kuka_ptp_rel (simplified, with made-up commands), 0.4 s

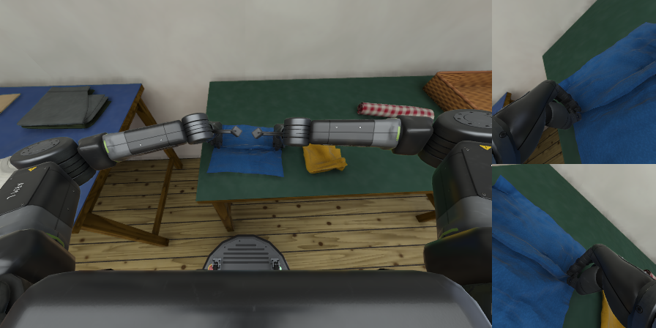R joints 85 38 -103 110 38 -71 88, 499 -122 815, 1 -1 -100, 100 -3 1, 0, tips 14 36 124, 22 49 125, 8 49 125, -13 47 122, -28 49 110. L joints 71 37 -84 107 34 -74 73, 509 107 815, 1 0 -100, -100 4 -1, 0, tips 14 -36 125, 21 -50 125, 6 -50 126, -13 -47 122, -27 -49 110. Torso joints 258. Base. Head 0 54. Camera 97 0 1332, 52 0 -85, 0 -100 0

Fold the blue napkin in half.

R: PTP_REL {A1 0.29, A2 0.04, A3 0.17, A4 0.07, A5 0.39, A6 -0.14, A7 -0.22}
L: PTP_REL {A1 0.32, A2 0.00, A3 0.21, A4 0.04, A5 0.42, A6 -0.23, A7 -0.22}
